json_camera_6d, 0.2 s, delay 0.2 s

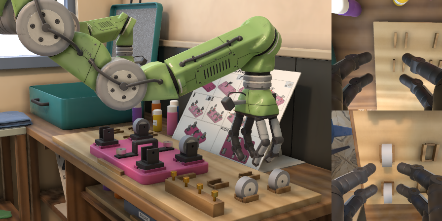R 194 98 1024, 0 98 19, -54 -16 83, 30, tips 18 -23 147, 18 23 146, -18 22 146, -18 -23 146. L -147 -49 1689, 0 98 19, 53 16 -83, 43, tips 18 30 146, 18 -29 146, -18 -29 146, -18 29 146. Base. Camera 404, 0 -98 -19
{"right": {"position": [0.194, 0.098, 1.024], "rotation": [-0.840, 0.100, -0.533, -0.542, -0.155, 0.826], "gripper": 0.030, "thumb": [0.018, -0.023, 0.147], "index": [0.018, 0.023, 0.146], "middle": [-0.018, 0.022, 0.146], "ring": [-0.018, -0.023, 0.146]}, "left": {"position": [-0.147, -0.049, 1.689], "rotation": [0.848, -0.098, 0.520, 0.529, 0.160, -0.833], "gripper": 0.043, "thumb": [0.018, 0.030, 0.146], "index": [0.018, -0.029, 0.146], "middle": [-0.018, -0.029, 0.146], "ring": [-0.018, 0.029, 0.146]}, "base": [0.000, 0.000, 0.000]}

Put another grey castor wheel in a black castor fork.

{"right": {"position": [0.193, 0.111, 1.027], "rotation": [-0.841, 0.098, -0.532, -0.541, -0.157, 0.826], "gripper": 0.030, "thumb": [0.018, -0.022, 0.147], "index": [0.018, 0.023, 0.146], "middle": [-0.018, 0.022, 0.146], "ring": [-0.018, -0.023, 0.146]}, "left": {"position": [-0.146, -0.049, 1.688], "rotation": [0.848, -0.098, 0.520, 0.529, 0.160, -0.833], "gripper": 0.043, "thumb": [0.018, 0.030, 0.146], "index": [0.018, -0.029, 0.146], "middle": [-0.018, -0.028, 0.146], "ring": [-0.018, 0.029, 0.146]}, "base": [0.000, 0.000, 0.000]}
